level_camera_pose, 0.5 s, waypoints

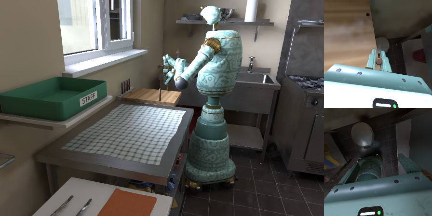R 57 513 2185, 0 100 0, 26 0 97, 110. L 54 454 1864, -46 82 32, 57 0 82, 13. Base. Camera 1413, 1 34 94, 100 -3 0
R514628796500600500526500597110 L514613716454582532557500582013 B500500500

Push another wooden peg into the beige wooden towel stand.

L514617716454582532557500582000
